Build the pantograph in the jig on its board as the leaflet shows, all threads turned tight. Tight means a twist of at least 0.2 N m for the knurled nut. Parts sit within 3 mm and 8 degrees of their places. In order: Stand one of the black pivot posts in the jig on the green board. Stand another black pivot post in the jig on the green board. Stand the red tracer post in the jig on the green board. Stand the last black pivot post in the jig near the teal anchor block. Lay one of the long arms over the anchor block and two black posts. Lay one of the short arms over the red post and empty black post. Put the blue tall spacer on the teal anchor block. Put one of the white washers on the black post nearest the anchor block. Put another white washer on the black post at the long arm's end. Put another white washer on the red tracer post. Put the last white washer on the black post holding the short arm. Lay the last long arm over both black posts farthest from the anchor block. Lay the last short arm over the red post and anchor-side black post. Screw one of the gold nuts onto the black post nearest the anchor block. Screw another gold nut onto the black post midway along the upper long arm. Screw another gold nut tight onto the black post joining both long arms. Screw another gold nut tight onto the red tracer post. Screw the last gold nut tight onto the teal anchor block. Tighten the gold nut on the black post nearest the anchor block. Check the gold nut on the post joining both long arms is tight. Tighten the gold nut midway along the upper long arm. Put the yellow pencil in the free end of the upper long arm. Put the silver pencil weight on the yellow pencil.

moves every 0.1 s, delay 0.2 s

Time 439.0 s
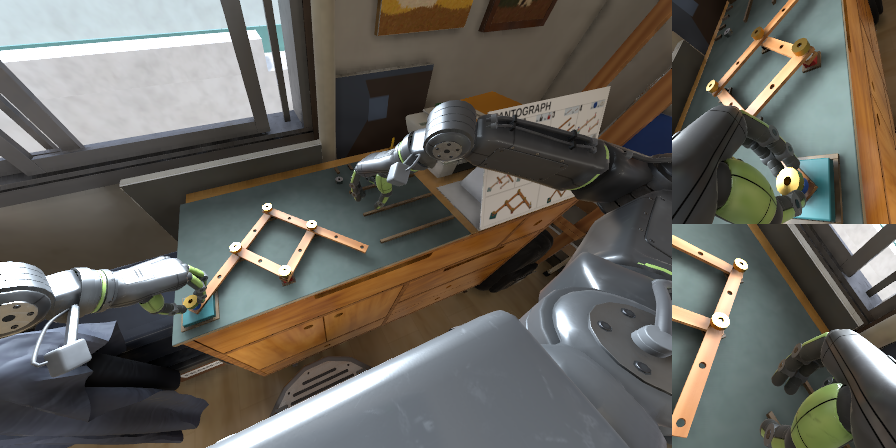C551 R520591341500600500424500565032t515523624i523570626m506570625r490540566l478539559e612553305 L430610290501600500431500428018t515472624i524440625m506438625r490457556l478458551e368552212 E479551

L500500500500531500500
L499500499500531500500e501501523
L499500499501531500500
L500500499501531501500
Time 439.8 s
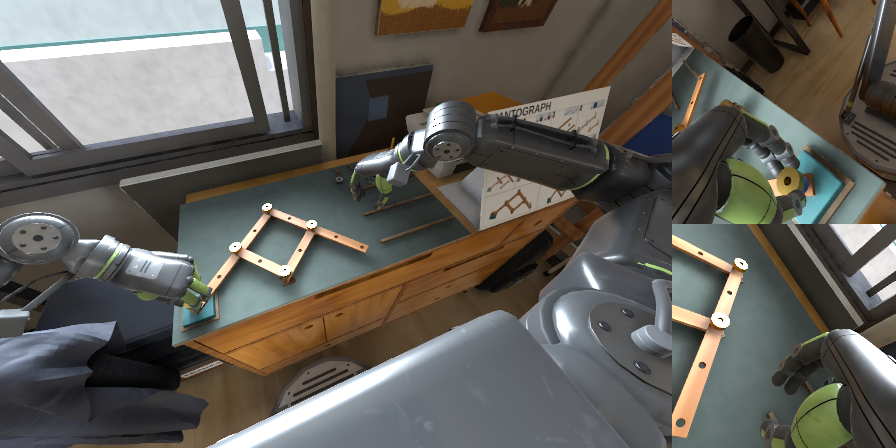C551 R520591341500600500424500565032t515523624i523570626m506570625r490540566l478539559e612553304 L429610289501600500400500509018t516472624i524439625m506438625r490457556l478458551e370554230 E479551

L500500500500529501500t500484496
L500500500500518500500
hold
hold
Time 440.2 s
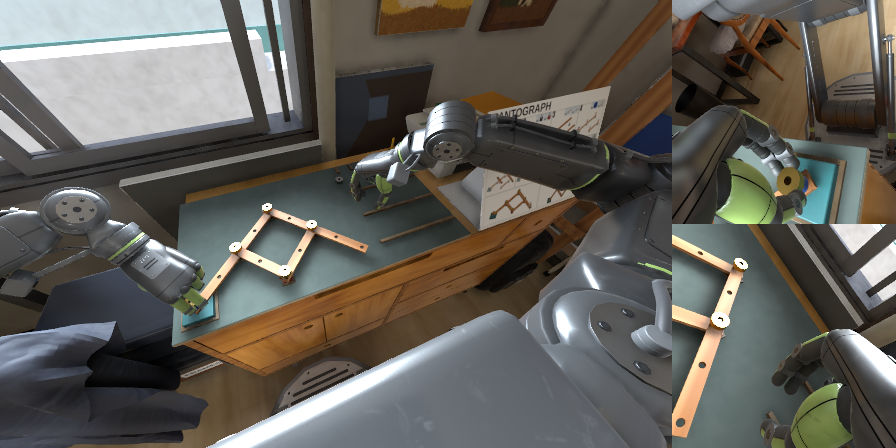C551 R520591341500600500424500565032t515523624i523570626m506570625r490540566l478539559e611553304 L429610289501600500414501552018t516472624i524439626m506438625r490457556l478458551e373553242 E479551

Lt499488497i499507498m500504499
Lt500496499i500502499m500501499
Lt500501500i500499500m500499500
Lt500503500i500497500m500497500
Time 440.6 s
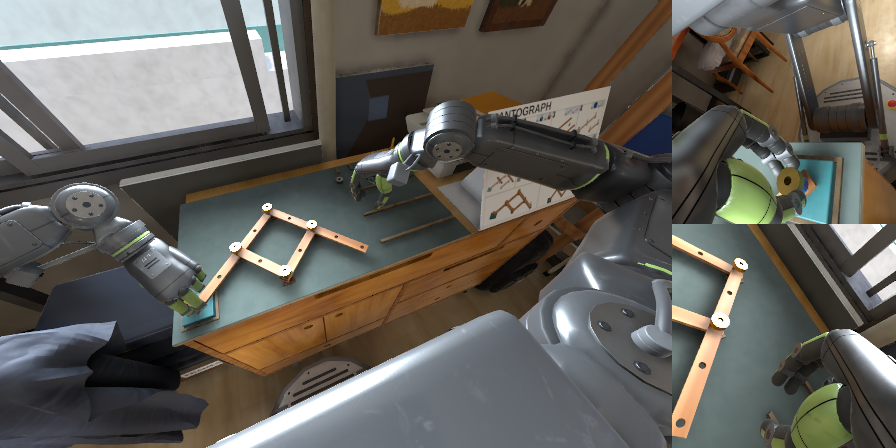C551 R520591341500600500424500565032t515523624i523570626m506570625r490540566l478539559e612553304 L429610289501600499418501557018t516472624i524439626m506438625r490457556l478458551e373553243 E479551

Lt500505500i499495500m500495500
L500500499t500506500i500491500m500493500r500502504l501502502
R500499499 Lt500503500m500495500l501503503
Lt499500500i500496500r500502507l500501504
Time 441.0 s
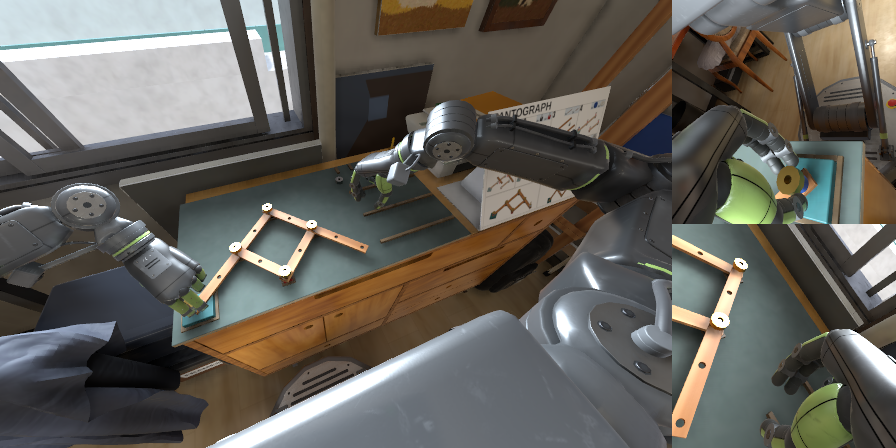C551 R520591341500600500424500565032t515523624i523570626m506570625r490540566l478539559e612553304 L429610289501600500417501556027t516476624i523435626m506434625r490457556l478458551e373553243 E479551

Lr500500504l500501503
Lr500500503
Lr500500502l500500502
Ll500500502
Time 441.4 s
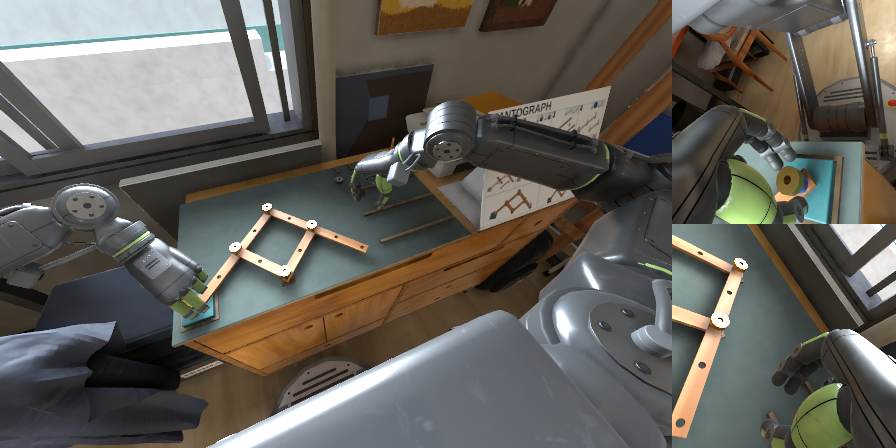C551 R520591341500600500424500565032t515523624i523570626m506570625r490540566l478539559e612553304 L429610289501600500417501556033t515477624i523429626m506430625r490459563l478461556e373554243 E479551

Lr500500502
R498499498500498500500t500499500i500501499m500501500 L499497499r500500502l501500502
R490499493500493500500i500501499 L495489500500498501500
R479500487500486500500i500501500 L489481502500493501500r500501501l501500502
R468500481500478500500 L476479507500483500500l500500501
R461500477500473500500 L463482510500475500500
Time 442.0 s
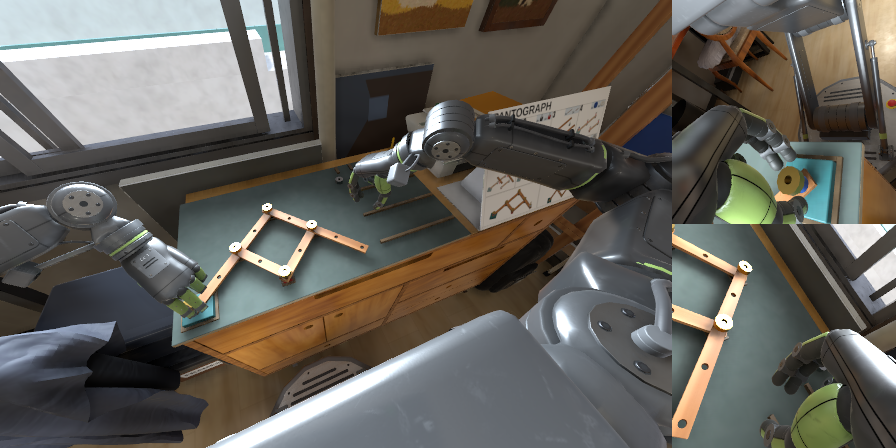C551 R519591340500600500421500562033t515523624i523571625m506571625r490540566l478539559e611553305 L428608289500600500417500555033t515477624i523429626m506430625r490459565l479461558e373553242 E479551

R458500474500471500500 L457484511500471500500e494492472
R457501474500471500500 L457485511500470500500e494493473
R458501474500471500500 L457485512501469500500e496496477
R458502475500471500500 L456487513501469500500e497497479
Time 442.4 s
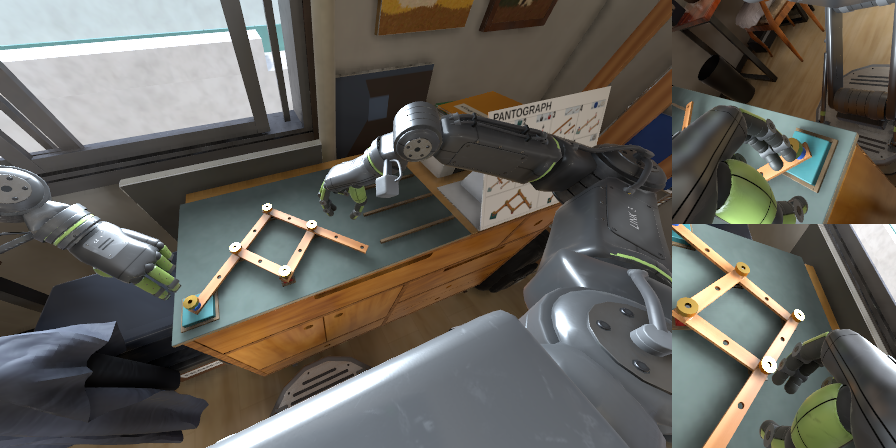C551 R503592331500600500404500528034t515523624i523571625m506571625r490540566l478539559e600556316 L414600294500600499403500525033t515477624i523429626m506430625r490460566l479461559e370550233 E479551

R459503475500470500500 L456489513500470500500e498498484
R458503475500470501500 L456489513500470500500e499498489
R458504475500471501500 L457491512500470501500e499498490
R459505475500471500500 L459492511500471501500e500497491
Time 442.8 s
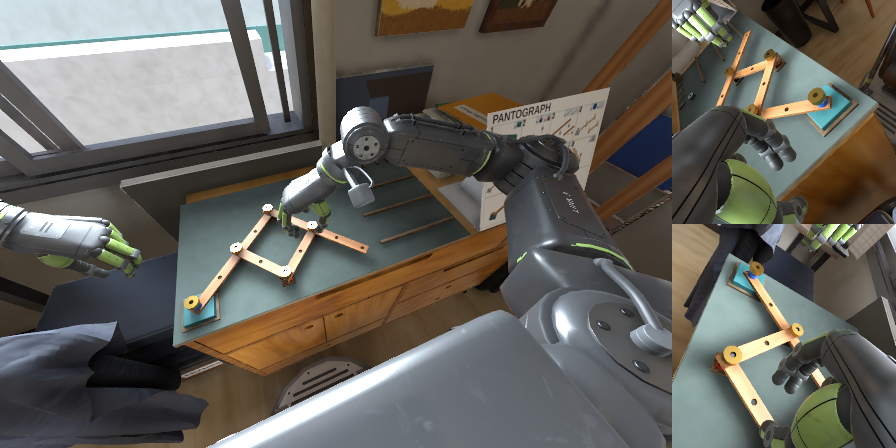C551 R484594320501600500401501483034t515523624i523571625m506571625r490540566l478539559e581559327 L395596300501600500402501478033t515477624i523429626m506430625r490460566l479461559e369549224 E479551

R459504475501471500500e440504508 L468493509501477501500
R459506475500471501500e440504503 L478496506501484501500
R459505475500471501500 L490496504500492501500
R459508475500470500500
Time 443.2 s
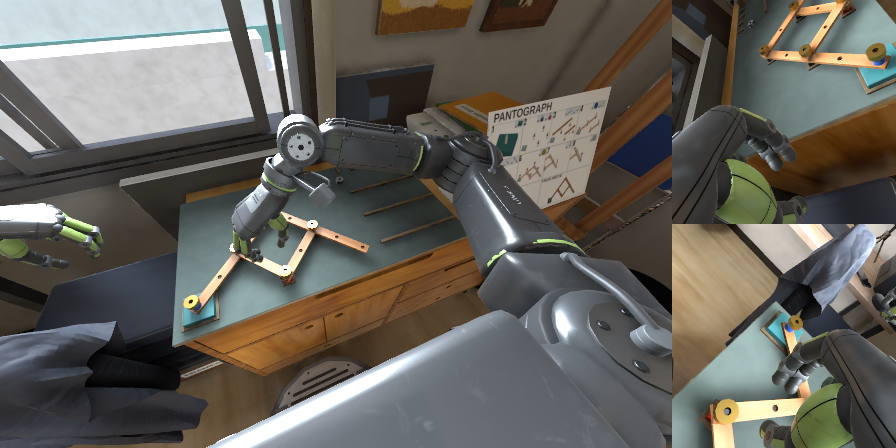C551 R465596310501600500418501442034t515523624i523571625m506571625r490540566l478539559e556561333 L378592305501600500419500441033t515477624i523429626m506430625r490460566l479461559e369547220 E479551

R458507475500470501500 L502498500500500500500
R459508475500471501500e435499479
R460508475501471501500e435488474
R462508477501473501500e439479470
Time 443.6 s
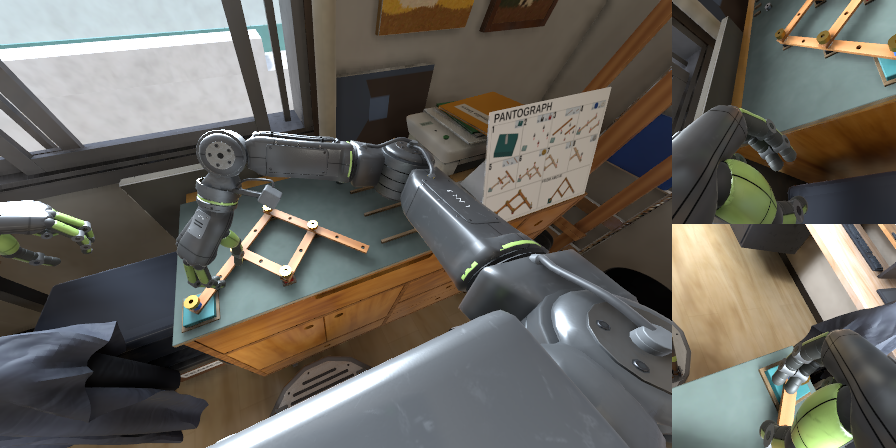C551 R447599299501600499452500413034t515523624i523571625m506571625r490540566l478539559e528563329 L375591306500600500424500435033t515477624i523429626m506430625r490460566l479461559e369547220 E479551

R473508484501481501500e457487474 L502499499
R486508491500490501500e474499482
R496505497500496501500e490502492
R501501500
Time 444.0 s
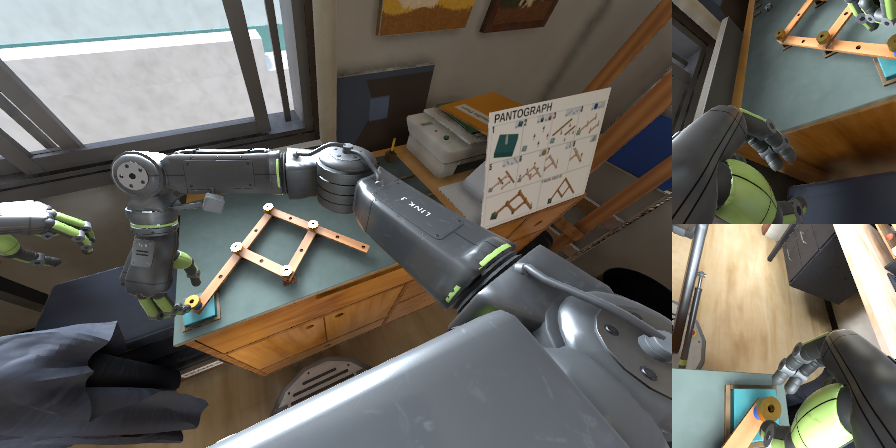C551 R431603290500600500487500401034t515523624i523571625m506571625r490540566l478539559e505557318 L375592306501600500424500435033t515477624i523429626m506430625r490460566l479461559e370547220 E479551

hold
R501498499500500500500
R501499499
hold
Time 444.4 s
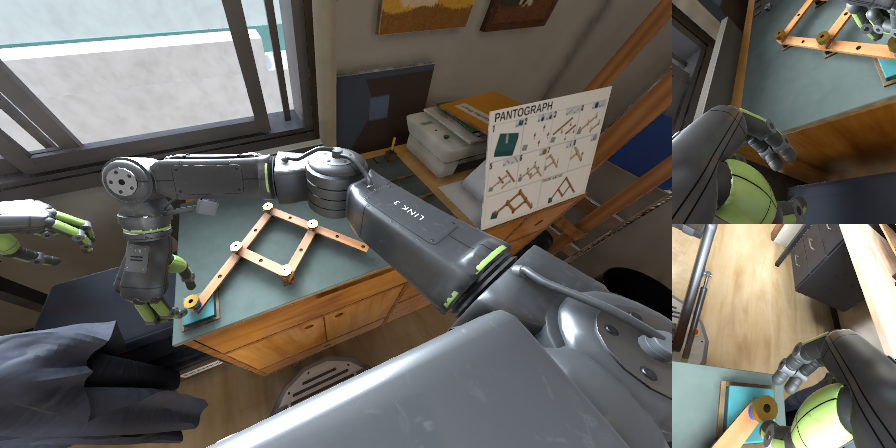C551 R429604290500600500491500400034t515523624i523571625m506571625r490540566l478539559e502557317 L375591307500600500424500435033t515477624i523429626m506430625r490460566l479461559e369547220 E479551

hold
hold
R503499500
R504499500 L503498499
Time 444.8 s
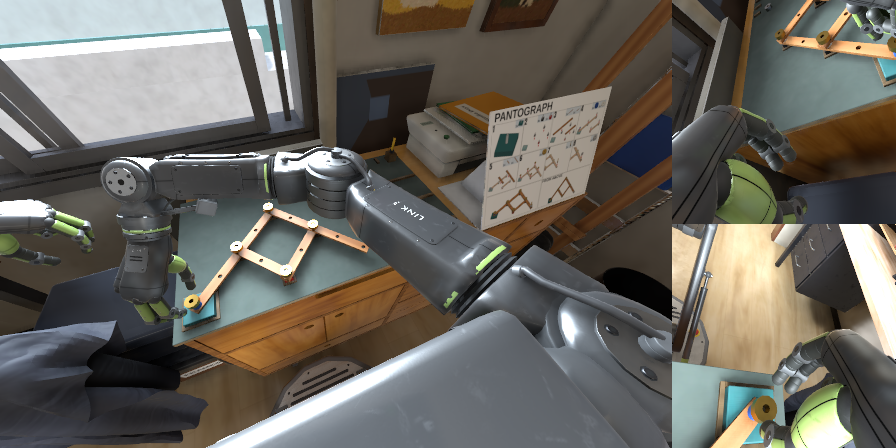C551 R429604290500600500491500400034t515523624i523571625m506571625r490540566l478539559e502558317 L375591307500600500424500435033t515477624i523429626m506430625r490460566l479461559e369547220 E479551

R503499500
hold
hold
R501504499
R501510499
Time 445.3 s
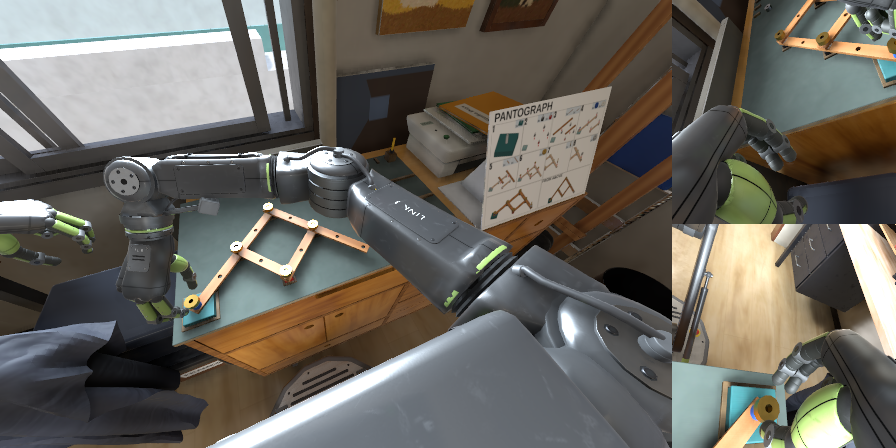C551 R430604290500600500491500400034t515523624i523571625m506571625r490540566l478539559e503558317 L376591306500600500424500435033t515477624i523429626m506430625r490460566l479461559e369547220 E479551

R501511499 L502499500
R501508500
R501504500
hold
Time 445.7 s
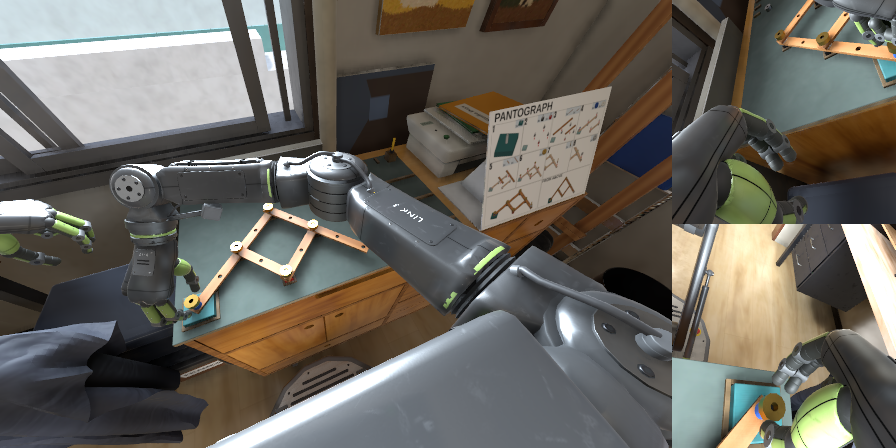C551 R430608290500600500491500400034t515523624i523571625m506571625r490540566l478539559e502560317 L376591306500600500424500435033t515477624i523429626m506430625r490460566l479461559e369547220 E479551

hold
hold
R502499499500501500500t500504500i500495500m500496500
hold
R502500500500501500500i500495500m500496500
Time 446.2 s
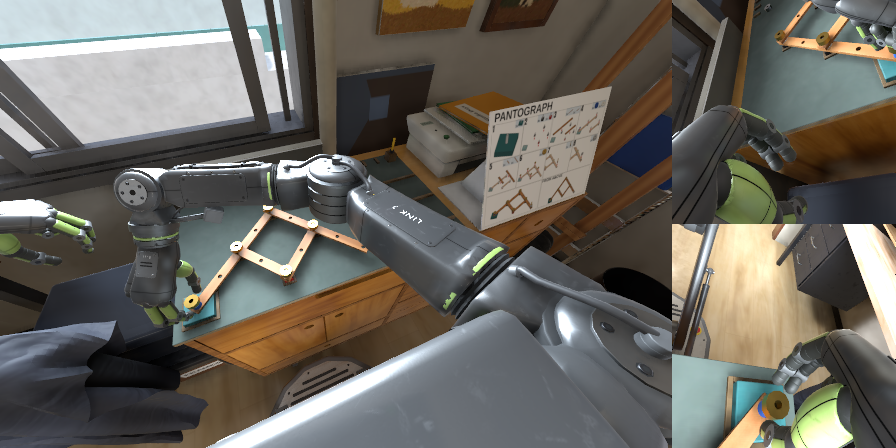C551 R430609290500600500491500400034t515523624i523571625m506571625r490540566l478539559e502561317 L376591307500600500424500435033t515477624i523429626m506430625r490460566l479461559e369547220 E479551

R501499499500501500500t500503500i500495500m500496500
R501499499500501500500t499503500i500495500m500496500
R501499499500501500500t499503500i500495500m500496500
Rt499499500i500495500m500496500
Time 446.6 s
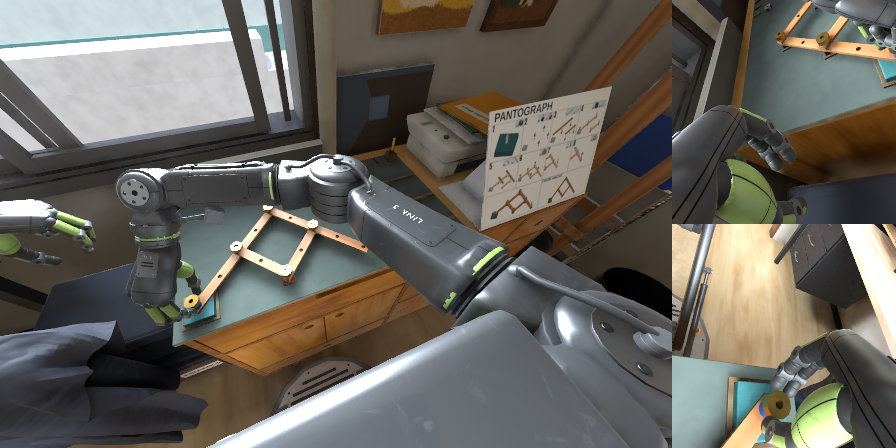C551 R430610290500600500489500401024t516527624i524565625m506565625r490540566l478539559e503561317 L376591307500600500424500435033t515477624i523429626m506430625r490460566l479461559e369547220 E479551

R502499499500502501500t500503499i500498499m500499499
R502499499500508501500t501511497i499495498m500496498r500500498l501500498
R501499500500515500500t502520494i499493497m499494497r500500497
R501498500500523500500t502521494i499492497m499492497l501500497e518498512
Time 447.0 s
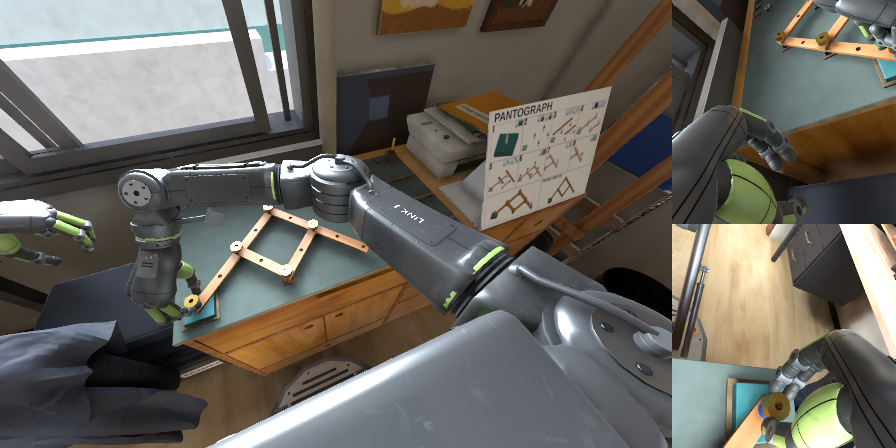C551 R430610290500600500486500401021t515526624i524561625m506563625r490540566l478539559e503561317 L376591307500600500424500435033t515477624i523429626m506430625r490460566l479461559e369547220 E479551

R501498499500531500500r500500497
R501499499500534500500i498491497r500500497l501500498
R501498499500535501500m500491496l501500498e521489513
R501498499500535501500t503515496i498493498m500492497r500500497l500500498
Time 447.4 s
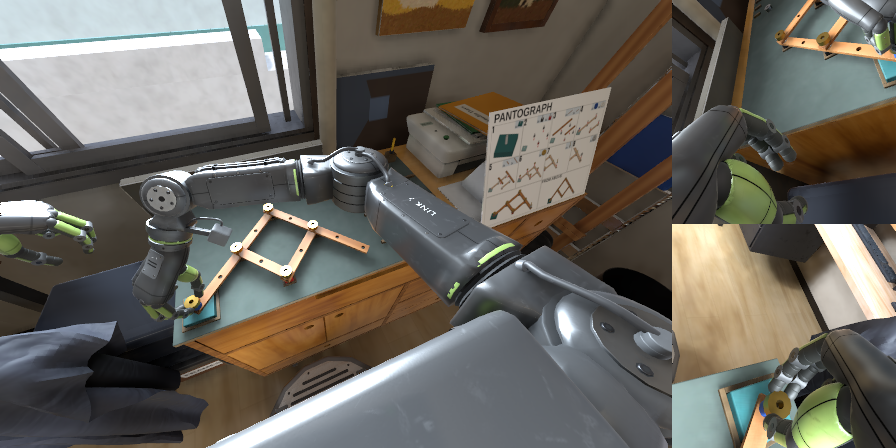C551 R430610290501600500450500414018t515529624i524561625m506563625r490540563l479539556e511561322 L376591307500600500424500435033t515477624i523429626m506430625r490460566l479461559e369547220 E479551

R501498500500535500500t502512497i499494499m500494498l500500498
R501498500499535500500i499494498r500501497l500500498e508475504
R501499499499535501500r500501497l500501498
R501499499500535500500
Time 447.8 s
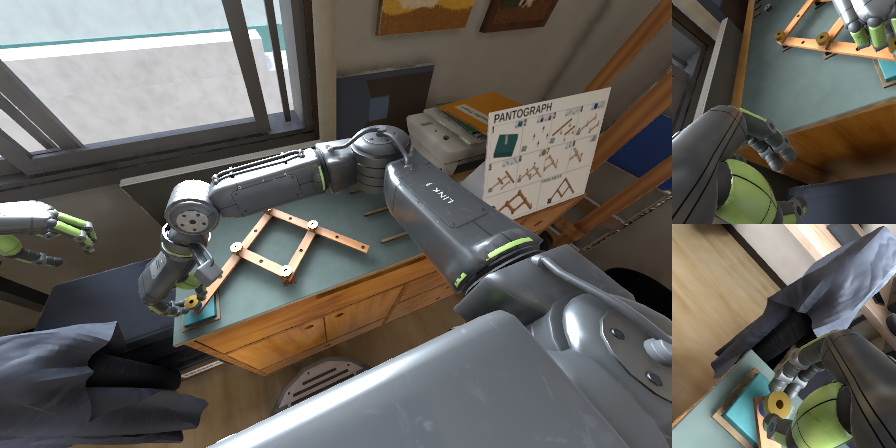C551 R430610290500600500413501450019t515529624i524561625m506563625r490540559l479539554e520555327 L376592306500600500424500435033t515477624i523429626m506430625r490460566l479461559e369547220 E479551

R501499500500535500500
R501499500500535500500t503515496i498493498m500492497r499501499l500501499
R501498500500535500500t503513496i499494498m500493497
R500498500500536501500t503514496i499493498l500501499e485518494
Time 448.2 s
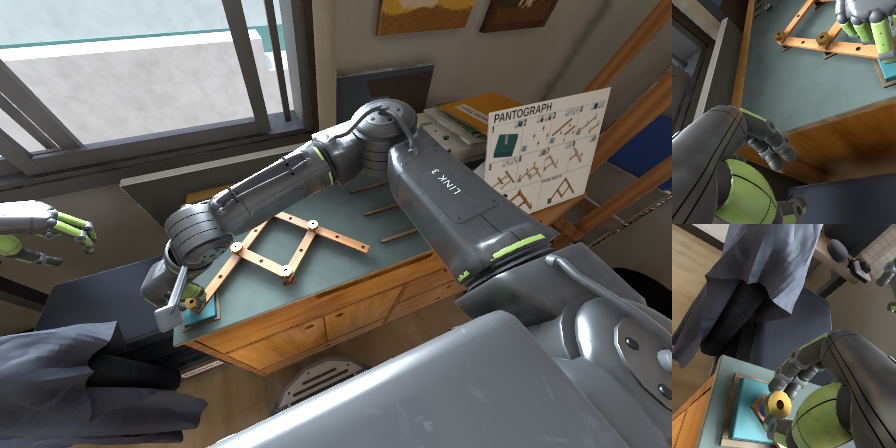C551 R430610290500600500400500499019t515529624i524561625m506563625r490541557l479540552e520545327 L376592307500600500424500435033t515477624i523429626m506430625r490460566l479461559e369547220 E479551

R500498500500535501500r500501499e483534492 Le500499501
R501498500499535500500t502515496e479538487
R501498500500535500500t502517495i498492497m500492497r500501499
R501498500500535500500t502519494i498491497m500491496
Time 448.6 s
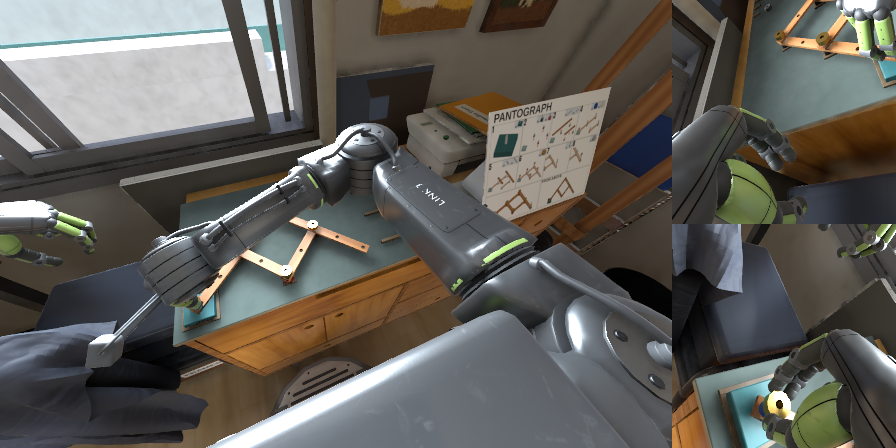C551 R430610290500600500413500550018t515529624i524561625m506563625r490542556l478542551e514553325 L376592307500600500424500435033t515477624i523429626m506430625r490460566l479461559e369547220 E479551

R501499500500535500500
R501498500500535500500e474502480
R501498500500535500500
R501498500500534500500
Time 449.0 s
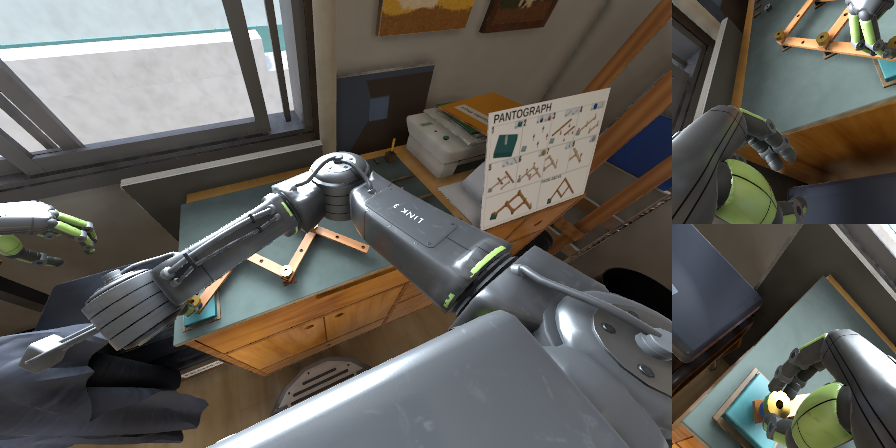C551 R430610290500600499450501587018t515529624i524561625m506563625r490543556l478542551e504560318 L376592307500600500424500435033t515477624i523429626m506430625r490460566l479461559e369547220 E479551

R502499499500532500500e479501479
R502498499501520500500
R502498499501507500500
R502498500500501500500
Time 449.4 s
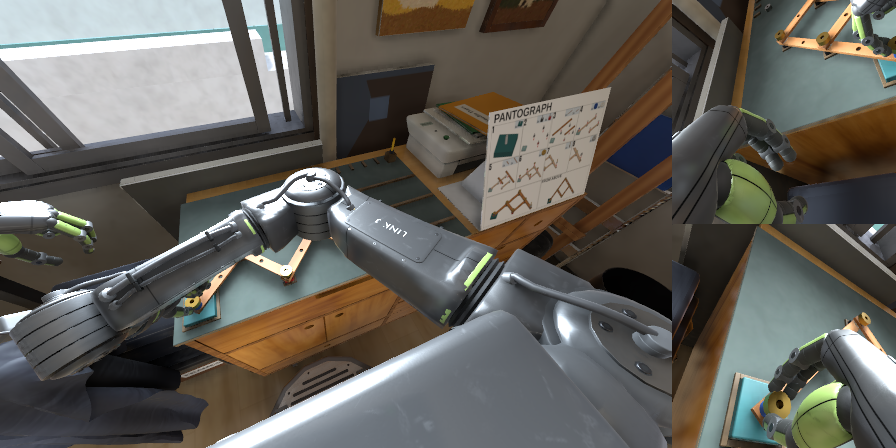C551 R430610290500600500496500600018t515529624i524561625m506563625r490543556l478542551e494562309 L376592307500600500424500435033t515477624i523429626m506430625r490460566l479461559e370547220 E479551

hold
Rt502514496i498493498m500493498
R501498500500499500500t501505499i499498499m500498499
R501498500500497500500t500499500i500501500m500501500
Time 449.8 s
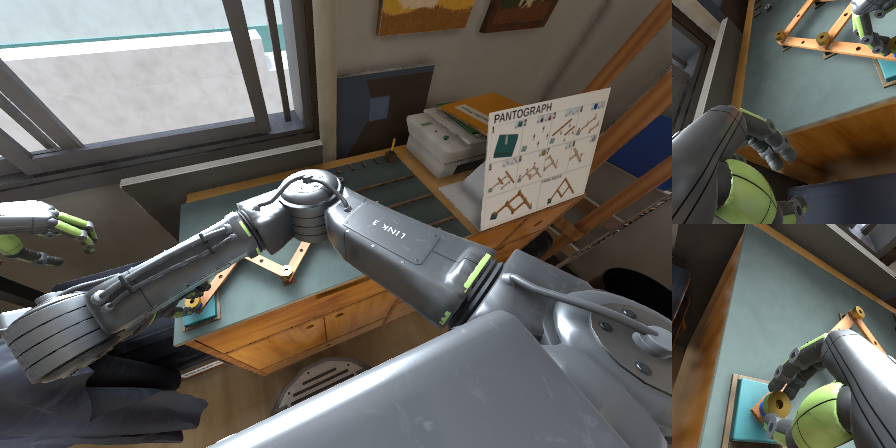C551 R430610290500600500498500600018t515529624i524561625m506563625r490543556l478542551e493561308 L376592307500600500424500435033t515477624i523429626m506430625r490460566l479461559e370547220 E479551

R501498500500496500500t500497500i500503500m500503500
R501498499500493500500t500495500i500505500m500505500
R501498499500476500500t500495500i500508500m500506500r500500503l500499504e512489514
R501499499500457500500t500497500i500506500m500504500r500499503l500499503
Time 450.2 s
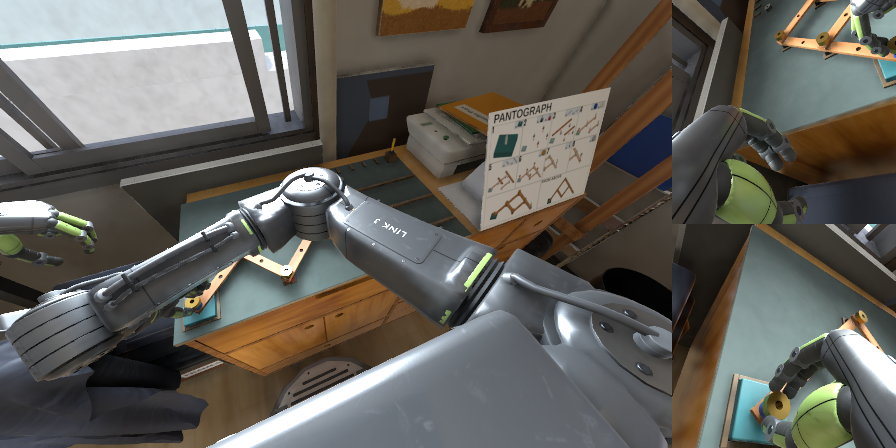C551 R430610290500600500494500600023t515526624i524563625m507565625r490543556l478542551e494561309 L376592307500600500424500435033t515477624i523429626m506430625r490460566l479461559e369546220 E479551

R502499499500447500500t500499500r500498507l501498506e536502530
R502499499500446500500r500499503l501499503
R502499499500446500500l500500503
R501499499500447500500r500500502l500500502
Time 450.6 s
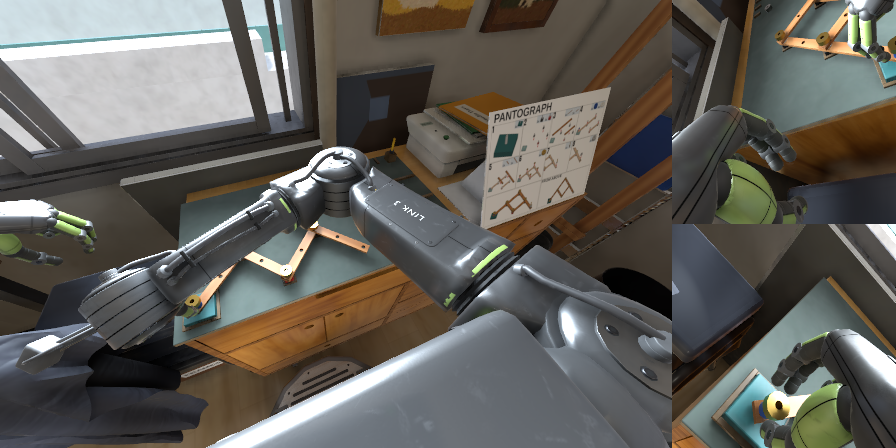C551 R430610290501600500435501576033t515523624i524570625m507570625r490541561l478540556e504558318 L376591307500600500424500435033t515477624i523429626m506430625r490460566l479461559e369547220 E479551

R501499499499450501500
R501499499499453501500
R501499499499457501500r500500502l501500501
R501498500499460500500r500500502
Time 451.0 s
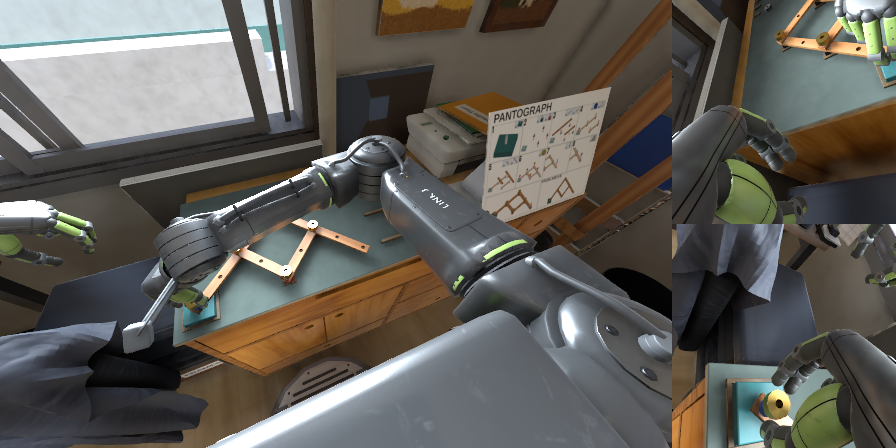C551 R430610290501600500400501509033t515523624i524570625m507570625r490541563l478539558e519558327 L376592307500600500424500435033t515477624i523429626m506430625r490460566l479461559e369547220 E479551

R501498500500461500500l501500501
R501499499500460501500
R501500499500459500500r500499501
R501499499500457500500e476507487
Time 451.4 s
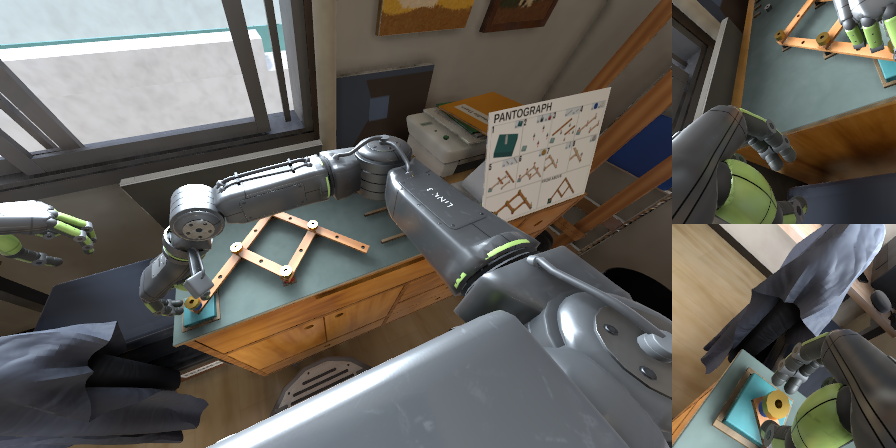C551 R430610290500600500413501451033t515523624i524570625m507570625r490541565l479539559e521559328 L376592307500600500424500435033t515477624i523429626m506430625r490460566l479461559e369547220 E479551

R502499499500454500500
R502499499500451500500
R501499499500448500500
R501498499500456500500
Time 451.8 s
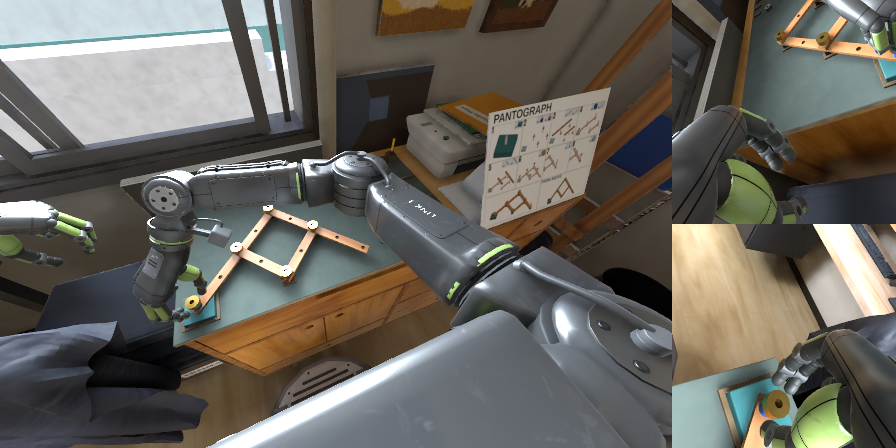C551 R430610290501600500462500408033t515523624i524570625m507570625r490540566l479539559e512563322 L376592307500600500424500435033t515477624i523429626m506430625r490460566l479461559e369547220 E479551

R502498499500477500500e480491483
hold
hold
hold
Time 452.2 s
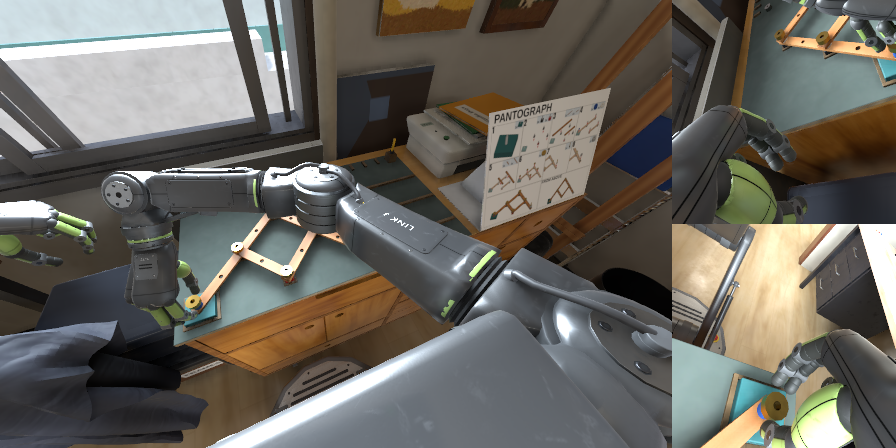C551 R430610290500600499511499401033t515523624i524570625m507570625r490540566l479539559e498561313 L376592307501600500424500435033t515477624i523429626m506430625r490460566l479461559e370546220 E479551

R501500500501501500500t500505500i500495500m500495500
R501501499
R501500499501501501500i500495500
Rt500504500i500495500m500495500
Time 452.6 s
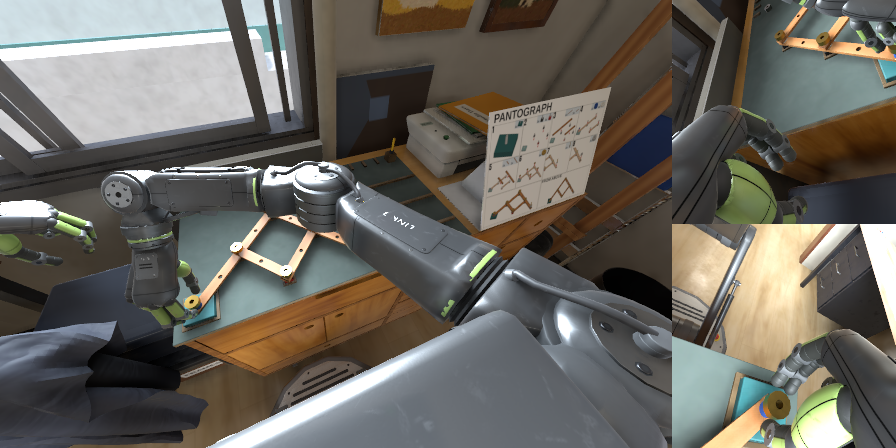C551 R430610290500600500510500400028t515525624i524568625m507568625r490540566l479539559e498561312 L376591307500600500424500435033t515477624i523429626m506430625r490460566l479461559e369546220 E479551

R502499500500501500500t500499500i500495500m500495500
R502499499500502500500i500495500
Rt500502500i500499500m500499500
R501499500500502500500t501511498i499498499m499497499r500500499l500500499
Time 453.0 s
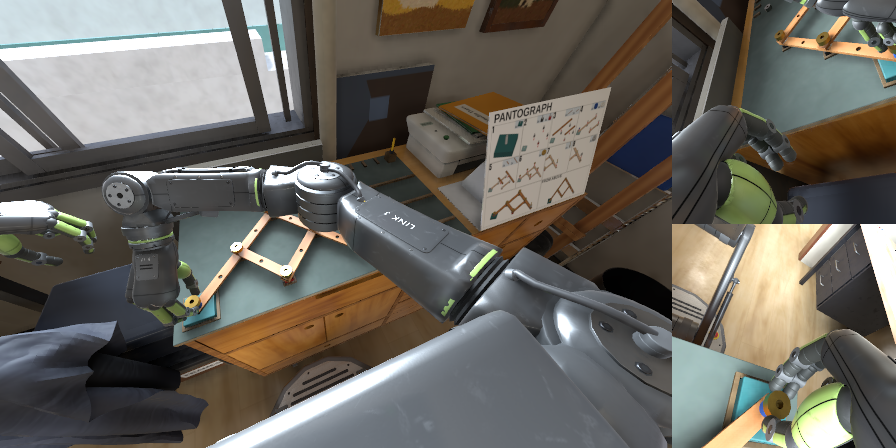C551 R430610290500600500508500400022t515527624i524562626m507564626r490540566l479539559e498561313 L376591307500600500424500435033t515477624i523429626m506430625r490460566l479461559e369546220 E479551

R501499501500508500500t502519495i499495498m499494497r500500497l500500497
R501499500500515500500t502521494i498491497m499491496
R501499499500522501500m500490496r500500497
R501499499500529501500i498489497m500489496r500500497l501501498
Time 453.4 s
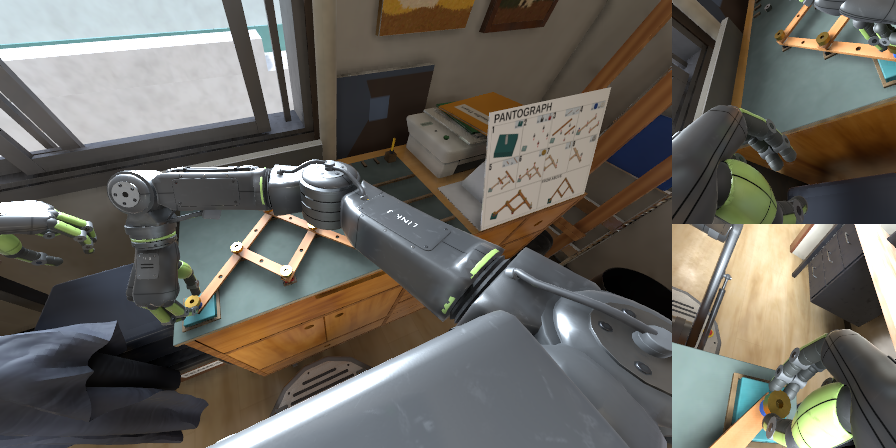C551 R430610290500600501500501400019t515529624i524562625m506564626r490540564l479539558e500561314 L376591307500600500424500435033t515477624i523429626m506430625r490460566l479461559e370546220 E479551

R501499499500532501500t501519494l501501498
R501499499499532500500i499490497r500500497l501501498e525496516
R501499500499532500500r500500497l500500498
R500499500500532500500
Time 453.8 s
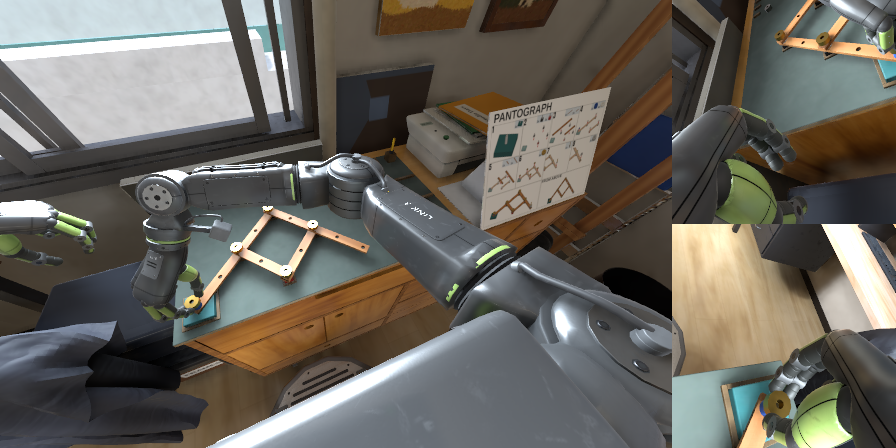C551 R430610290500600501458500409018t515529624i523561626m507563625r490540561l479540555e510563321 L376591307500600500424500435033t515477624i523429626m506430625r490460566l479461559e369546220 E479551

R501499500500533501500r500501497l500500498
R501499500500533501500
R501499500500532500500
R501499500500532500500r500501499l500501499
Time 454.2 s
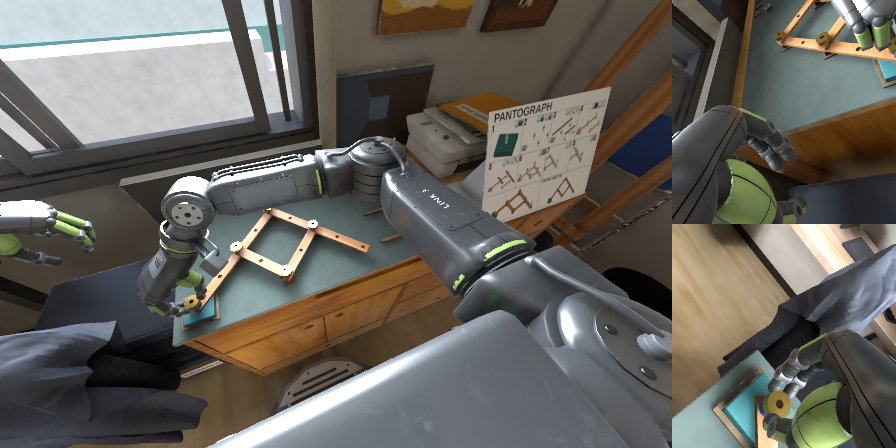C551 R430610290500600501420500440018t515529624i524561625m507563626r490540558l479540553e519559327 L376591307500600500424500435033t515477624i523429626m506430625r490460566l479461559e369546220 E479551

R501499500499533500500
R501499500499533500500
R501499500500533500500m499489495r499502499
R501499500500533501500
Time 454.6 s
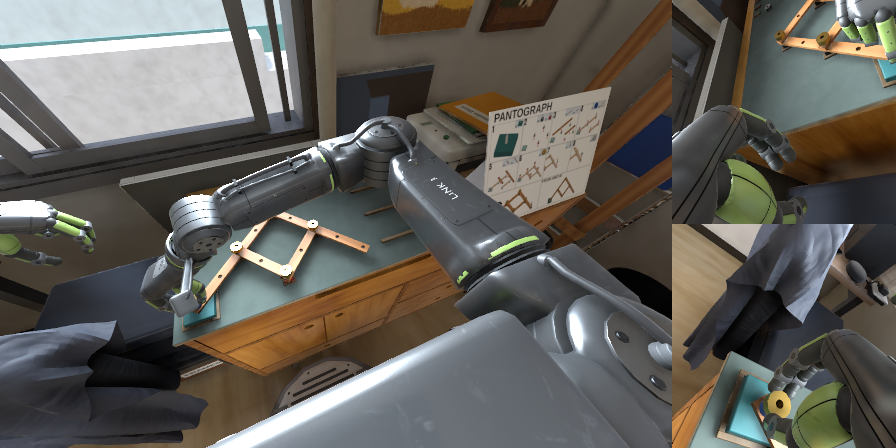C551 R430610290500600500401500484018t515529624i524561625m507563626r490541557l478541551e521552328 L376591307500600500424500435033t515477624i523429626m506430625r490460566l479461559e369546220 E479551

R501499500500533501500
R501499500500533500500e481518490
R500499500500532500500e481531488
R501499500500532500500
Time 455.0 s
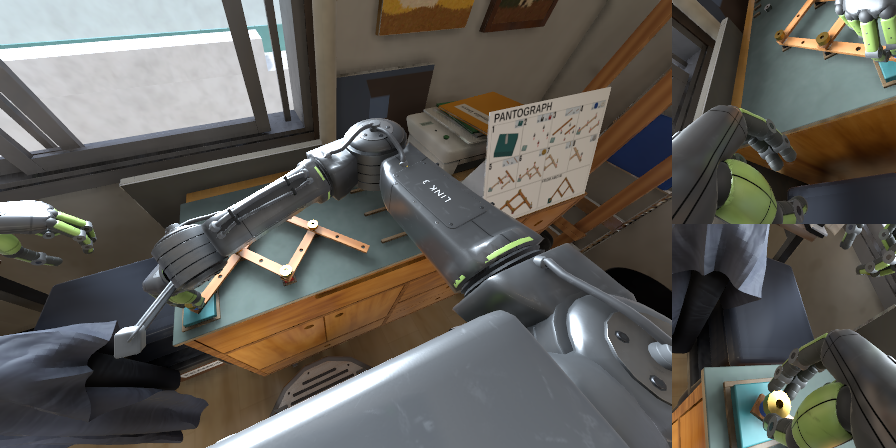C551 R430610290500600500405500533018t515529624i524561625m506563625r490543556l478542551e517552327 L376591307500600500424500435033t515477624i523429626m506430625r490460566l479461559e369546220 E479551

R501499500500533500500
R501499500500533500500
R501499500500533500500
R502499500500532500500e475499481
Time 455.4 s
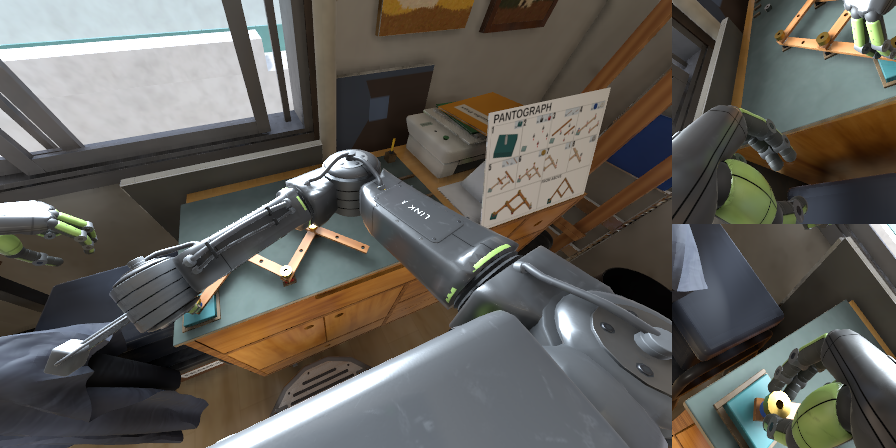C551 R430611290500600500432500573018t515529624i524561625m506563625r490543556l478542551e509561321 L376592307500600500424500435033t515477624i523429626m506430625r490460566l479461559e369547220 E479551

R502499500501532500500
R502499500501530500500e479499481
R502499500500519500500
hold
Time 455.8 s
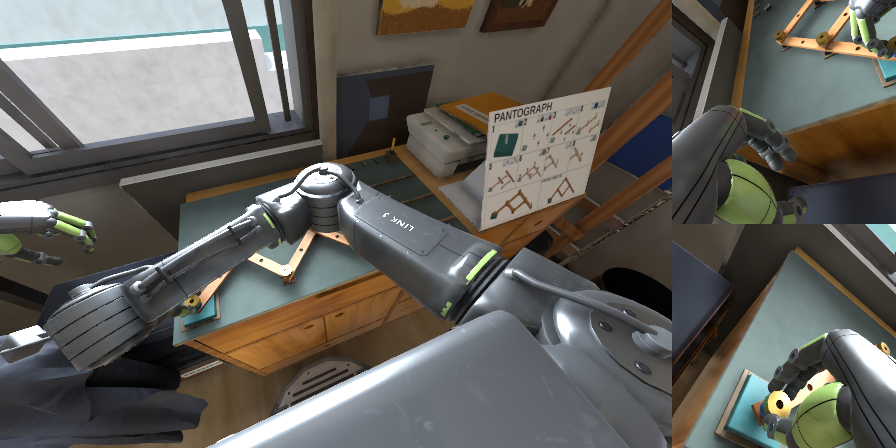C551 R430610290500600500474500596018t515529624i524561625m506563625r490543556l478542551e499562313 L376591307500600500424500435033t515477624i523429626m506430625r490460566l479461559e370546220 E479551

hold
hold
R501498500500498500500t502515496i498493498m500492497
R501498500500497500500t501505499i499498499m500497499
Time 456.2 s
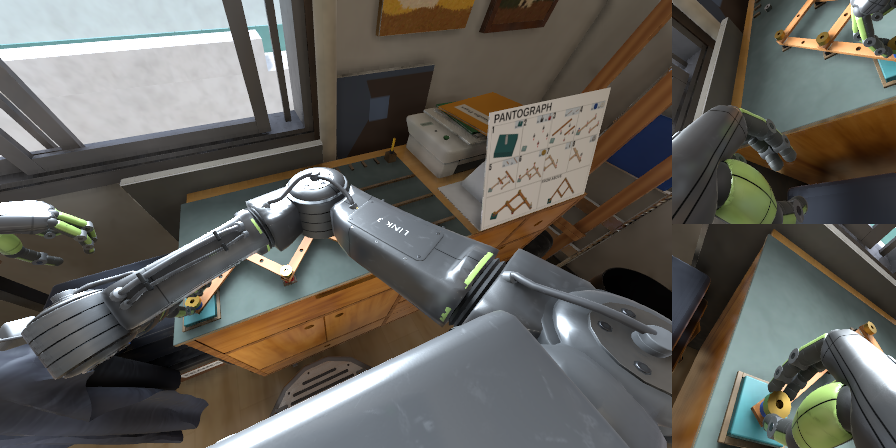C551 R430610290500600500485500599018t515529624i524561625m506563625r490543556l478542551e496562311 L376592307500600500424500435033t515477624i523429626m506430625r490460566l479461559e370546221 E479551

R502498500500497500500t500499500i500501500m500501500
R502498500500493500500t500497500i500503500m500503500
R501498500500476500500t499496500i500505500m500505500
R501499499500459500500t500494500i500509500m500507500r500498504l500499502e526488524
